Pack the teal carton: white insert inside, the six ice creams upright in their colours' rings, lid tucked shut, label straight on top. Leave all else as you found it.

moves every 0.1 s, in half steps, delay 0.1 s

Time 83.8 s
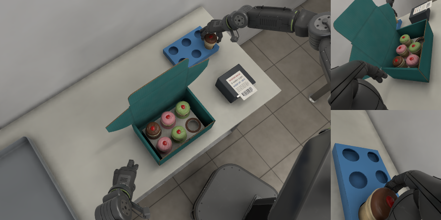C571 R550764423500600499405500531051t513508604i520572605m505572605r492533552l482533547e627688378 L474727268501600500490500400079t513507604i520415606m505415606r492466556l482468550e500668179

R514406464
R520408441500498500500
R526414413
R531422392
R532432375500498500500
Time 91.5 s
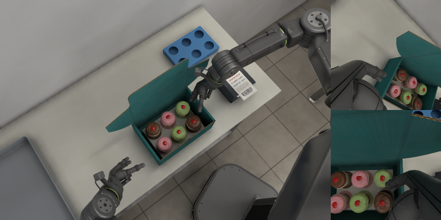C571 R528736336472561426487574566080t512489603i520589604m505590606r492534555l482533550e615684378 L476720280574531560555420474080t513510603i520411604m505411606r492466556l482468550e497669185

hold
B500503496
B499513484
B497527466
B496540450
B496549439
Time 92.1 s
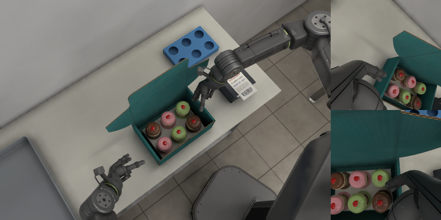C571 R530737336468561427490574566080t512489603i520589604m505590606r492534555l482533550e618684373 L476719284577531556553420472080t513510603i520411604m505411606r492466556l482468550e491669186

B496554434
B497554433
L502500503 B497549438
B497540449
B497529464
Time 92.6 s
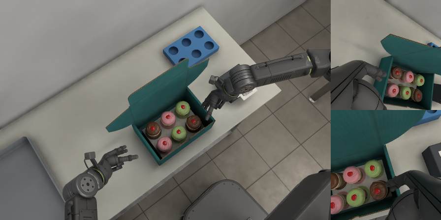C571 R536736328453561437506574567080t512489603i520589604m505590606r492534555l482533550e632684346 L471720289588531537545420459080t513510603i520411604m505411606r492466556l482468550e465669193

B499515482
hold
hold
hold
hold
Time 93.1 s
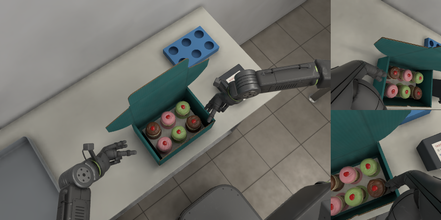C571 R539736327448561440510574567080t512489603i520589604m505590606r492534555l482533550e635684337 L471720292590531531542420457080t513510603i520411604m505411606r492466556l482468550e458669196

hold
hold
hold
hold
hold
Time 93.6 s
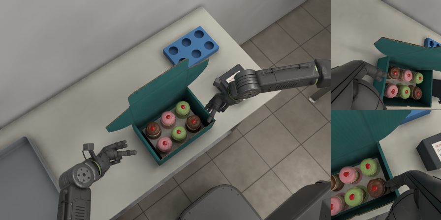C571 R538736327449561440510574567080t512489603i520589604m505590606r492534555l482533550e635684337 L471720292590531531542420457080t513510603i520411604m505411606r492466556l482468550e458669196

hold
L504496502498496497500
L506490508492488488500e498512508
L508484519483476475500e498516516
L510478529474464462500e497528521
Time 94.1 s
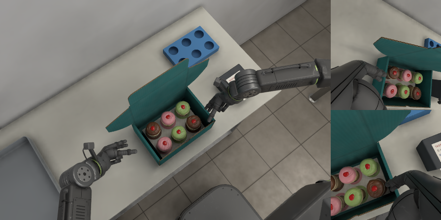C571 R539736327449561440510574567080t512489603i520589604m505590606r492534555l482533550e635684337 L471719293590530533542419458080t513510603i520411604m505411606r492466556l482468550e458669196

L508472538464452450500e497538524
Re496498501 L506470542455442441500e498548526
Re496498501 L500470539450434433500e500554524
L492474532445430429500e502558521
L486480522444430427500e504562517
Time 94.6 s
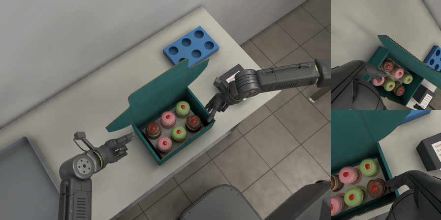C571 R539736327449561440510574567080t512489603i520589604m505590606r492534555l482533550e635684337 L472714301582512556520402491080t513510603i520411604m505411606r492466556l482468550e458677200

L480486513444434431500e506560513
L477492506451442439500e505550511
L478496500459452450500e506542508
L483498497470466462500e505530504
L492498496483480478500e503520505
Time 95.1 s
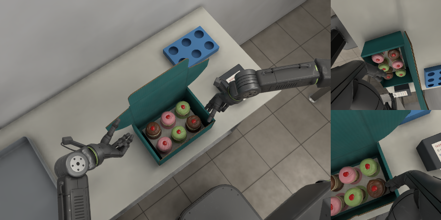C571 R539736327449561440510574567080t512489603i520589604m505590606r492534555l482533550e635684337 L467711305555506584472407525080t513510603i520411604m505411606r492466556l482468550e459687202

hold
hold
L502498499
hold
L502498499500500500500
R499496503498502501500t500502501i500498501m500498500 L502498506i500501500
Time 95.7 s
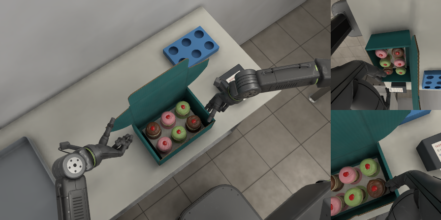C571 R539736327449561440510574567080t512489603i520589604m505590606r492534555l482533550e635684337 L466711305548507588460413529080t513510603i520411604m505411606r492466556l482468550e459690202

R495486518490514499500 L503498537t500495502i500503501m500502500r500500499
R490474536483526500500 L505498569t500498500i500501500r499500500
R487466552470540498500 L506500588t500496501i500501500
R484462559464548500500 L505500586498498501500t500502499i500497499
R485462561457552500500 L506500559t500502500
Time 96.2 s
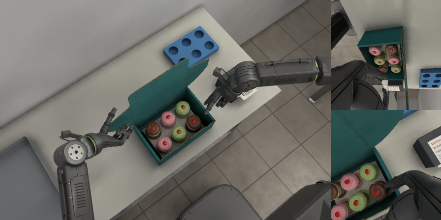C571 R537732333440555442519580556080t513491604i520587605m505588606r492534555l482533550e634683337 L466711315548507587460413529079t513507604i520417606m505413606r491466555l482468550e460690211

R487460557455552501500
R488458554453552502500 Lr501500500
R487458552453552505500
R486460555451550506500
R485462556448548509500 L502498499
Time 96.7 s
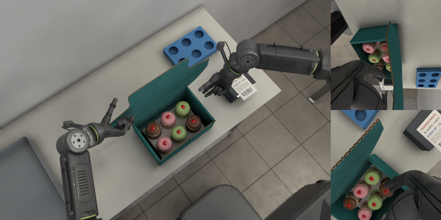C571 R533724345420537452532593519080t513491604i520587605m505588606r492534555l482533550e633683338 L466711321547508588461413529080t513509604i520414605m505413606r492466555l482468550e461690218

R486462558446546510500
R485462556446544510500
R482460553445542511500
R480462549447540511500
R477464549455532511500
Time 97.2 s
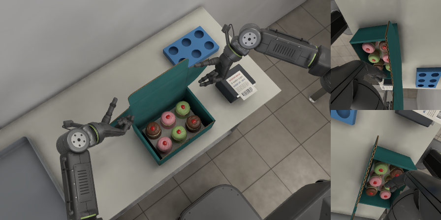C571 R529716357406517469525593474080t513491604i520587605m505588606r492534555l482533550e630685338 L466711321547508588460413529080t513509604i520414605m505413606r492466555l482468550e461690218

R477466544465524509500
R482476531
R491486516489508502500
hold
hold
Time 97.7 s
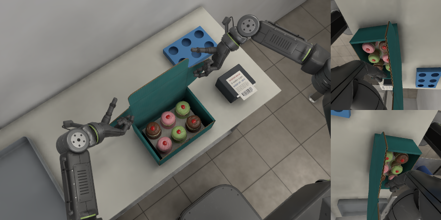C571 R525711364402508480517587453080t513491604i520587605m505588606r492534555l482533550e625687338 L466711321547508588460413529080t513509604i520414605m505413606r492466555l482468550e461690218

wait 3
R501500497
L501500497
hold
hold
L501498497
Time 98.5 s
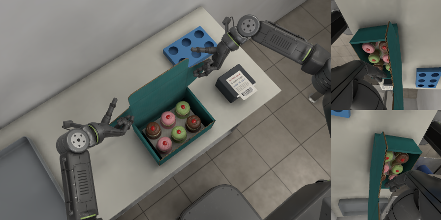C571 R525711364402508480516587453080t513491604i520587605m505588606r492534555l482533550e625687338 L466711321547508588460413529080t513509604i520414605m505413606r492466555l482468550e461690218

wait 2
R497500495 L504498499
R483500485 L517500510
R466502475501500502500e475498502 L531502525
R453502466 L543504536
R450504466504500502500t500502501i500498501m500498500 L546506539503500501500t500497501i500501500m500502500
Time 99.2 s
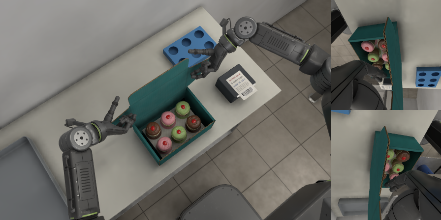C571 R522711362402507480516587453080t513491604i520587605m505588606r492534555l482533550e623687338 L469711323547508588460413530080t513509604i520414605m505413606r492466555l482468550e462690219

R462502472511500509500t500505501 L539504529512500507500t500494502m500501500
R480502477521500517500t500515503i499493502m500493501r500500498l501500499 L528502513523500516500t500488503i500503501m500504500r500500498l500499499
R500502478531496525500t500502501i500501500m500499500r499500500l501500500 L522500493533504524500t500499500i500497499m500500499r499500500l500500501
R515502473539492526500t500510501i500497500m500495500r500500499l500500499 L520500477536508529500t500493501i501500500m500504500r500500499l500500499e490510456
R524502467541488525500t500493498i500503499m500502499r500500501l500500501 L524502467537512530500t500505499i500497499m500499500r500500501l500500501e491512451
